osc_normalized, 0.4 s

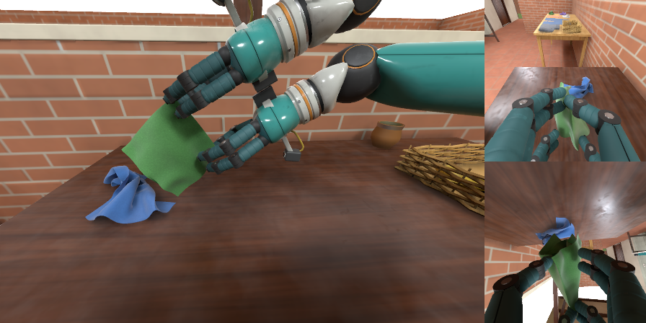R 454 50 138, 0 86 -51, -100 1 2, 38, tips 0 -28 146, 12 27 147, -12 27 147. L 443 88 223, 0 87 -49, 100 -1 -1, 0, tips 0 7 143, 12 -7 145, -12 -6 145. Base. Head 0 29. Camera 199 0 260, 88 0 -48, 0 -100 0

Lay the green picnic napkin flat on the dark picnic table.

[0.000, -0.039, 0.021, 0.000, 0.000, 0.000, 0.34, 0.000, -0.013, 0.000, 0.000, 0.012, 0.000, 0.000, 0.012, 0.000, 0.000, 0.000, 0.000, 0.000, 0.000, 0.000, 1.00, 0.000, 0.000, 0.000, 0.000, 0.000, 0.000, 0.000, 0.000, 0.000, 0.000, 0.000, 0.000, 0.000, 0.000]
